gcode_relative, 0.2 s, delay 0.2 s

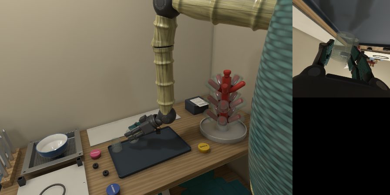R 779 -34 88, 72 45 -53, -54 84 -1, 50. Camera 72 430 673, 70 -58 -42, -67 -74 -9

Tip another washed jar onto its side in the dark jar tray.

G91 G1 X-12.3 Y-11.5 Z-1.6 A-4.6 B7.2 C-1.7 S41.0
